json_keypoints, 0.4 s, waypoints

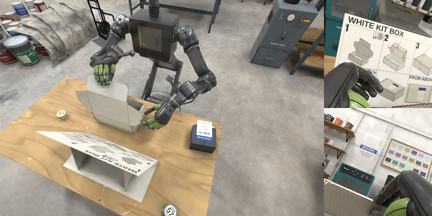R 572 7 287, 77 35 -53, 57 0 82, 0, tips 16 40 123, 20 52 126, 4 51 125, -13 50 122, -28 52 110. L 628 213 198, 15 -80 -57, -98 -18 -1, 34, tips 15 -23 124, 21 -71 125, 4 -72 125, -13 -72 121, -28 -74 109. Base. Camera 974 425 767, -58 -22 -78, -37 93 1
{"right": {"points": [479.5, -34.9, 350.8, 566.6, 6.9, 278.9, 577.9, 6.9, 295.4], "thumb": [16.4, 40.1, 122.8], "index": [20.2, 52.2, 125.7], "middle": [4.3, 51.1, 125.2], "ring": [-12.9, 50.4, 121.7], "little": [-27.7, 51.7, 109.9]}, "left": {"points": [609.2, 309.8, 267.0, 601.3, 208.3, 197.9, 654.1, 218.1, 198.4], "thumb": [14.9, -22.8, 124.2], "index": [21.2, -71.2, 125.2], "middle": [4.3, -71.6, 125.4], "ring": [-12.5, -71.8, 121.3], "little": [-27.9, -74.2, 109.2]}, "base": [0.0, 0.0, 0.000]}

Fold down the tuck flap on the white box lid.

{"right": {"points": [467.0, -34.7, 306.3, 566.9, 6.2, 253.1, 574.8, 6.1, 271.4], "thumb": [18.5, 66.1, 110.8], "index": [19.3, 34.3, 117.7], "middle": [5.1, 42.7, 121.0], "ring": [-11.9, 45.5, 119.4], "little": [-27.0, 48.6, 108.9]}, "left": {"points": [610.9, 309.5, 266.1, 602.8, 208.2, 196.9, 656.0, 218.0, 197.4], "thumb": [15.0, -22.5, 124.3], "index": [21.2, -71.4, 125.2], "middle": [4.3, -71.9, 125.1], "ring": [-12.6, -72.0, 121.1], "little": [-27.8, -74.0, 109.2]}, "base": [0.2, 0.1, 0.000]}
